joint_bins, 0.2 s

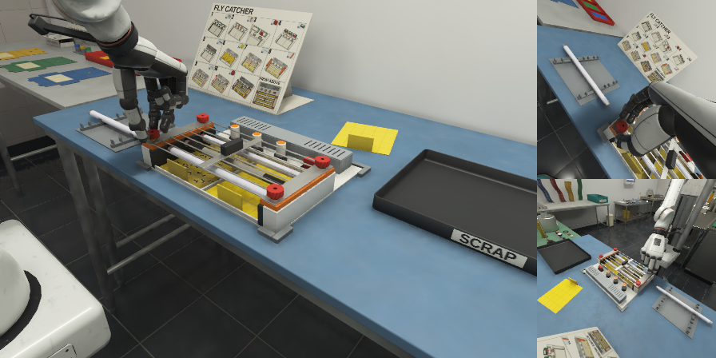R joints -17 -19 140 2 26 -19, 453 159 90, -1 0 -100, 92 39 -1, 35, tips 21 38 177, 34 94 178, 9 95 178, -14 57 94, -30 56 85. Torso joints 416. Base. Camera 69 -472 380, 67 55 -50, 64 -77 1

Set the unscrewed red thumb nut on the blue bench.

119 127 129 80 129 196 65 128 128 128 128 128 128 128 128 128 128 128 128 128 128 128 128 128 128 128
